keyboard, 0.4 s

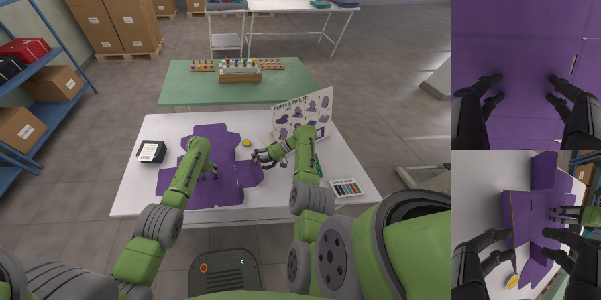R 157 686 431, -67 74 -8, -74 -67 -9, 41, tips 18 -25 129, 18 32 130, -18 32 131, -18 -25 128. L -104 757 402, 1 100 2, -99 1 -12, 76, tips 19 45 147, 18 -47 147, -18 -46 146, -18 45 146. Base. Head -7 53. Camera 774, 0 80 60, 100 0 0

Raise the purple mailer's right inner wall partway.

R> a9 f6 s2 i1 l1 z6 thumb 0 -4 1 ring 0 -5 2 L> x14
